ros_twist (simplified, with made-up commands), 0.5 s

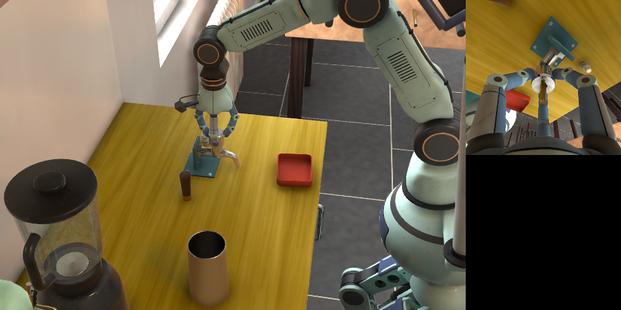R 492 14 1007, -1 -1 -100, 17 -99 0, 34, tips 0 -25 146, 21 13 147, -22 12 146. Base. Camera 170 1170 1906, 18 -76 -63, -97 -22 -1

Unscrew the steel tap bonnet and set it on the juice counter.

twist: {linear: {x: 0.000, y: -0.001, z: 0.003}, angular: {x: 0.01, y: 0.02, z: 1.96}}
gripper: {position: 0.017}
thumb: {thumb_x: 0.000, thumb_y: 0.044, thumb_z: -0.030}
index: {index_x: -0.051, index_y: -0.029, index_z: -0.048}
middle: {middle_x: 0.048, middle_y: -0.028, middle_z: -0.049}
cmd_vel: {linear: {x: 0.000, y: 0.000}, angular: {z: 0.000}}
